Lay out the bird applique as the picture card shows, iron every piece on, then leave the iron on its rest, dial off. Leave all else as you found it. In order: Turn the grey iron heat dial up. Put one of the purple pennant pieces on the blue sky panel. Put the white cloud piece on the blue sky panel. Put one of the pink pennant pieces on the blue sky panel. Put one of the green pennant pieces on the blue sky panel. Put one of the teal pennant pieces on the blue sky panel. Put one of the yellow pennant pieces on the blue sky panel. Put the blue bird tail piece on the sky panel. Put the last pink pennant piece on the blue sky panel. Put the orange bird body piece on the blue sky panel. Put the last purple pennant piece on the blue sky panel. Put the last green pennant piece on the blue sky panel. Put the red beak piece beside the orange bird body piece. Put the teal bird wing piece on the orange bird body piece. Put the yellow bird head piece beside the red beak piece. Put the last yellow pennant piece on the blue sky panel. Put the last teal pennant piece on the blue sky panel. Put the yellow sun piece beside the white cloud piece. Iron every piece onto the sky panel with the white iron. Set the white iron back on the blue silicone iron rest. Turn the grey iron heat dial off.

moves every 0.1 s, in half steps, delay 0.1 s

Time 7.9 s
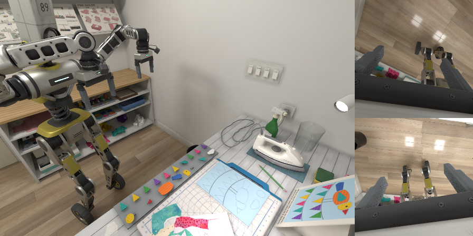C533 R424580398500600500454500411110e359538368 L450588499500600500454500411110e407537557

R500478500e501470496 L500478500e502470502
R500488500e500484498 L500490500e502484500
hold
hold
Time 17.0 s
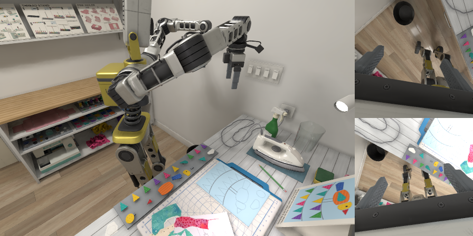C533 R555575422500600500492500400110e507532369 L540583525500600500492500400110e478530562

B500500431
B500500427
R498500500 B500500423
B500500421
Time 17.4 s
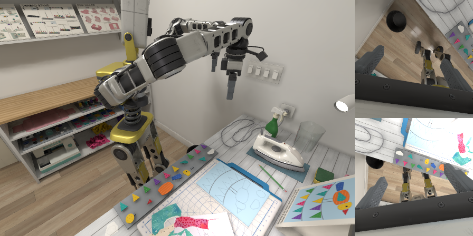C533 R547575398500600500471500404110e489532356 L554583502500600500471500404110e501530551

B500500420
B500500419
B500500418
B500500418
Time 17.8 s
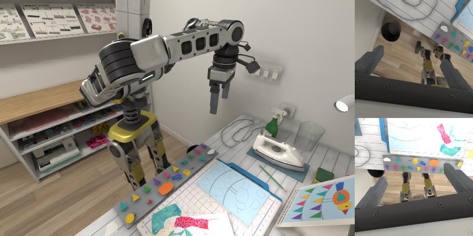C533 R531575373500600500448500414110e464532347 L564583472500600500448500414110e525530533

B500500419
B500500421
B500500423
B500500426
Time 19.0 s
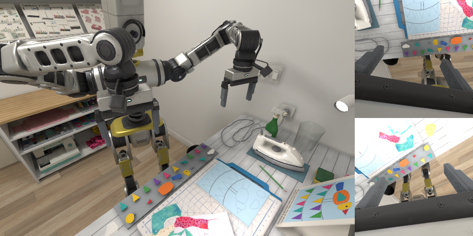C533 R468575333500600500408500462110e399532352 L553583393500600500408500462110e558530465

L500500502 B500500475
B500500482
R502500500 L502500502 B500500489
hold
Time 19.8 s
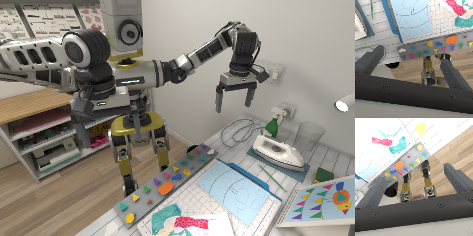C533 R458575331500600500405500470110e391532356 L548583384500600500405500470110e559531455

R483498517501496496500 L519510509500500500460
R465494537502492490500 L539522519500498500460
R441490561503488484500 L566536531500496500486
R424486580505482481500 L590548544500496500500
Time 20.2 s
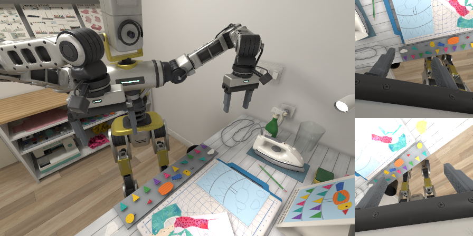C533 R454575335503600500406503467110e384532356 L552586386500600500405500470066e561534458

R416484589506480479500e373518531 L601554549500496500500
R416486591506482479500e378524540 L603558550500494498500
R414486591506482479500e385536546 L603560550500494498500
R414484591506480479500e391544555 L602562547500496498500
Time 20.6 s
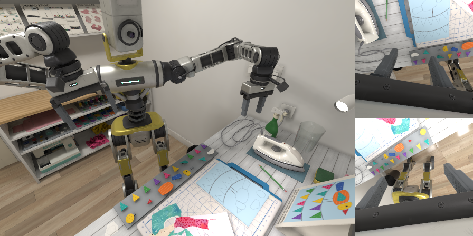C533 R436572354519598505413519455110e357536363 L574597396500600500406499466060e567552467

R414486591505480481500e400552562 L600568545500496498500
R414486591507480481500e408560568 L598572547502496498500e500606502
R414484591508480479500e416566575 L594576546502496498500e495570503
R414484591506480479500 L592578546502496498500
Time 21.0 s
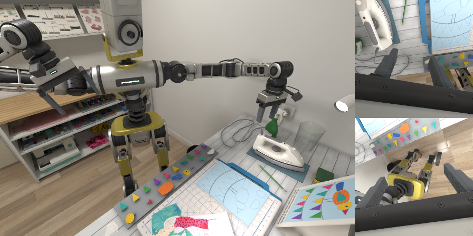C533 R417569374534593512424534444110e334548376 L595612406499600499407499463060e568576470

R414484591505480481500 L592578544500496498500
R418484588505480481500 L592578544500496498500
R433488570505484485500 L592578544501496496500
R453492549504488490500 L589572539501496496500
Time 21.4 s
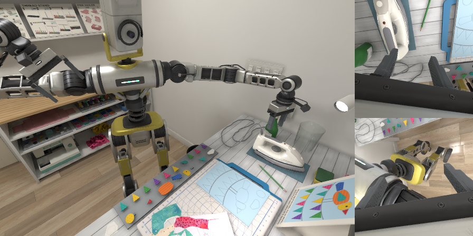C533 R397565396548585521442549435110e319568398 L618632417499600500408499460060e568583468

R475494526 L568558528
R491496507502496498500 L548540518500498498500
R498498500 L526520513
hold
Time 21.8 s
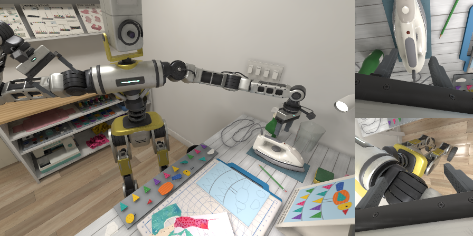C533 R393564401550583524446551433110e318571401 L630643423499600500409499459060e568588459

L504500503
hold
L502500500
L502514498
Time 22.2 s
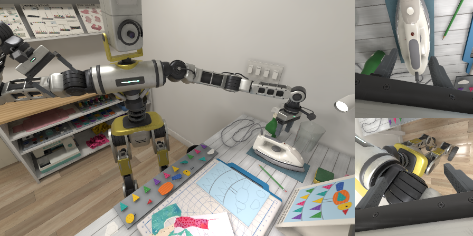C533 R393564401550583524446552433110e318571401 L631644423500600500409500459060e568589458

L504534499
L505558497500502500500
L505574497500504498500
L505578497
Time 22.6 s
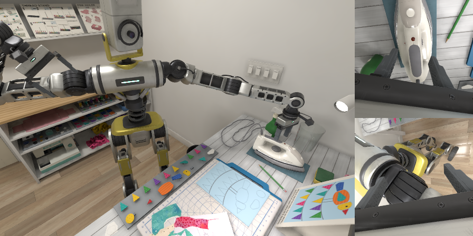C533 R393564401550583524446552433110e318571401 L632656423500600500408500460060e567593454

L504574499
L502562500
L500546500
L500524500
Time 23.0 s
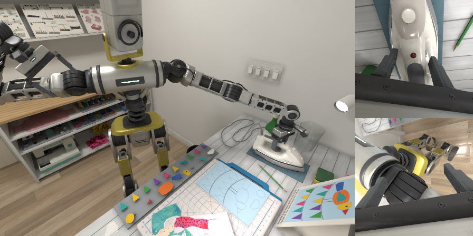C533 R393564401550583524446552433110e318571401 L632668423500600500408500460060e566596446

L500508500500500500481
hold
hold
L504500503500498498494
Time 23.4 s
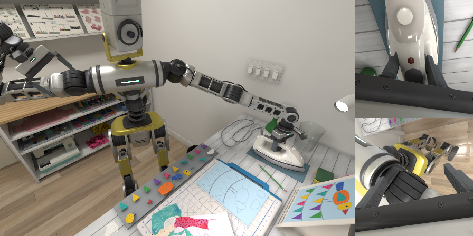C533 R392564401550583524446552433110e318571401 L632671422500600500408500460045e565596442

L504500503500494498500
L504500503500466500500
L504500503500430500500
L504500503500412498500e501504504
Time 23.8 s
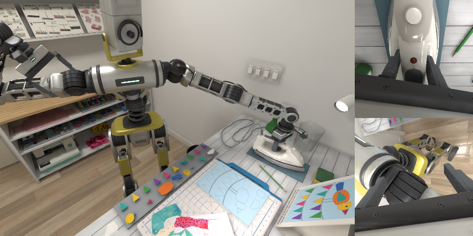C533 R392564401550583524446552433110e318571401 L632671422500600500422500437045e565595441

L504500503500412498500
L502500502500442500500
L502500500500478500510
hold
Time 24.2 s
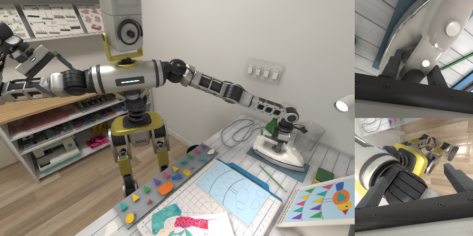C533 R392564401550583524446552433110e318571401 L632671423500600500455500411046e565595441

hold
hold
L500498500500504500500
L500500500500534500500
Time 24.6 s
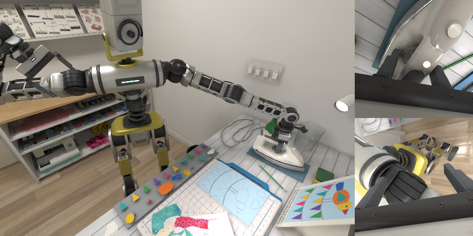C533 R392564401550583524446552433110e318571401 L632670423500600500454500411055e565595441

L500500500500570500500
L500500500500588500500
L500500500500586500500
L500500500500556500500
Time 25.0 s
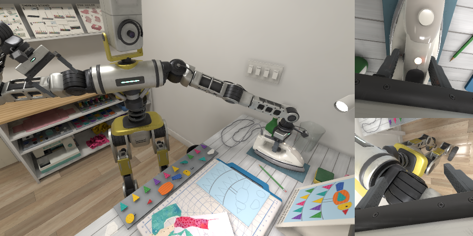C533 R393564401550583524446552433110e318571401 L632670423500600500416500445055e565595441

L500500500500520500486
hold
hold
hold
L502500502500496498495
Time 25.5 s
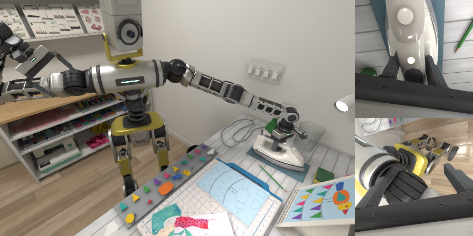C533 R392564401550583524446552433110e318571401 L632670422500600499408500460044e565595441

L502500502500466498500
L502500502502430500500
L502500502502412500500e501494492
L500500500502412500500
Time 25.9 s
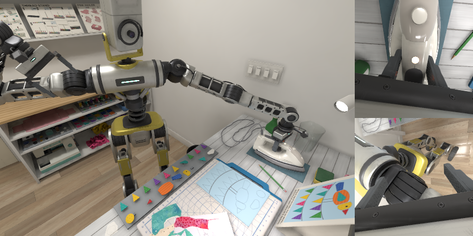C533 R392564401550583524446552433110e318571401 L632670423500600500428500431044e565595441

L500500500500444500500
L500500500500480500511
hold
hold
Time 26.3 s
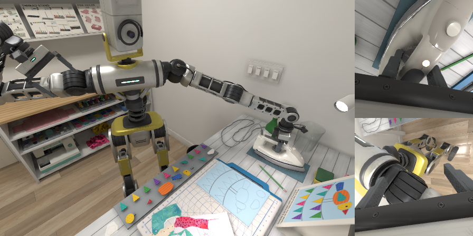C533 R392564401550583524446552433110e318571401 L632670423500600500456500410049e565595441

hold
L500500500500504500500
L500500500500536500500
L500500500500572500500
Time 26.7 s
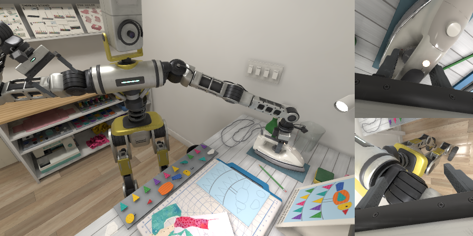C533 R392564401550583524446552433110e318571401 L632670423500600500451500413055e565595441

L500500500500586500500
L500500500500586500500
L500500500500556500500
L500500500500520500486
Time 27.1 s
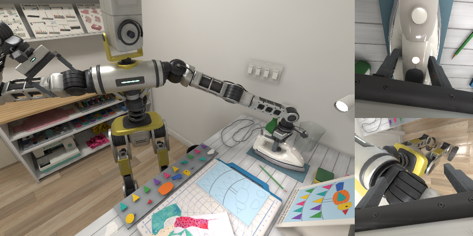C533 R393564401550583524446552433110e318571401 L632670423500600500412500452055e565595441

hold
hold
L502500500500500500495
L502500500500494498500
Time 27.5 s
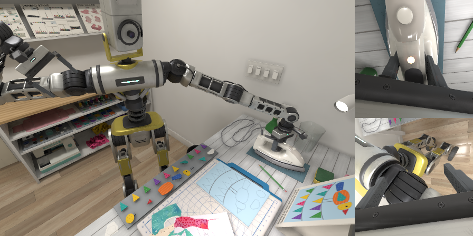C533 R392564401550583524446552433110e318571401 L632670423500600500408500460045e565595441

L502500500500464498500
L502500500500430500500
L502500500500412500500e500498498
L500500500500412500500
